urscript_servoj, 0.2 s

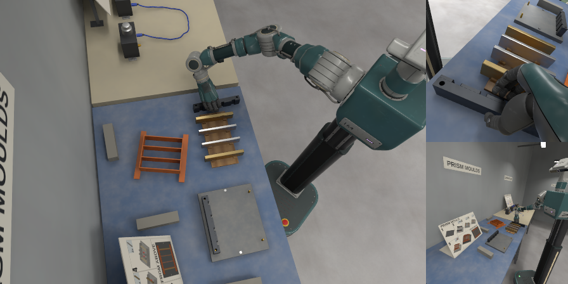R joints -41 49 34 66 99 -92 -101, 112 -516 43, -29 19 -94, 55 84 0, 36, tips 15 23 124, 21 72 125, 4 75 125, -12 75 122, -27 77 109. Torso joints 885. Base. Camera 783 -98 1294, -37 -22 -91, -65 76 8
servoj([-0.7221, 0.8557, 0.5873, 1.1568, 1.7351, -1.6104, -1.7630])
rq_move(159)
set_thumb([0.015, 0.023, 0.124])
set_index([0.021, 0.072, 0.125])
set_middle([0.004, 0.075, 0.125])
set_ring([-0.012, 0.075, 0.122])
set_little([-0.027, 0.077, 0.109])
set_torso([0.885])
set_base([0.000, 0.000, 0.0000])

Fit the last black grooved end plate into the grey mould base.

servoj([-0.6799, 0.8498, 0.5468, 1.1125, 1.7174, -1.5942, -1.7915])
rq_move(153)
set_thumb([0.015, 0.020, 0.124])
set_index([0.022, 0.073, 0.125])
set_middle([0.004, 0.074, 0.125])
set_base([0.000, 0.000, 0.0006])
